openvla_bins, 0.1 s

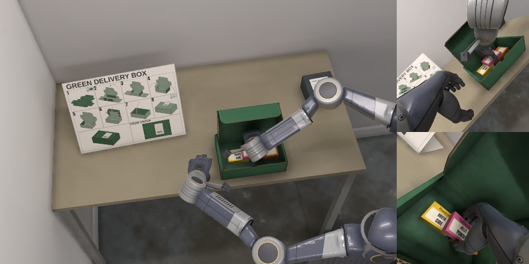R 206 69 1955, 22 50 84, -13 -84 53, 50, tips 15 13 124, 21 78 125, 4 78 125, -13 78 121, -27 73 109. L 27 152 1801, 7 38 92, -14 92 -37, 60, tips 15 -9 124, 21 -84 125, 4 -84 125, -12 -85 122, -27 -87 109. Base. Camera 2539, -5 -54 -84

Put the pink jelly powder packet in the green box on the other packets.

128 128 128 128 128 128 140 128 127 128 128 129 128 128 129 128 128 130 128 128 130 128 128 128 128 128 128 128 160 128 128 128 128 128 128 128 128 128 128 128 128 128 128 128 128 128 128
